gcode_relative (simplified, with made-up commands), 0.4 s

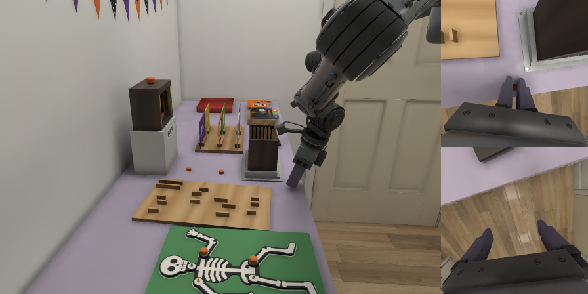R 390 27 23, 0 1 -100, 57 -82 -1, 94. L 275 344 21, 29 12 -95, 38 -92 0, 14. Base. Camera -149 1039 441, 66 -65 -37, -70 -71 -1

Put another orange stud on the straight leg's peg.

T2 G91 G1 X-15.9 Y37.0 Z42.9 A-0.1 B-0.1 C5.7 S0.0
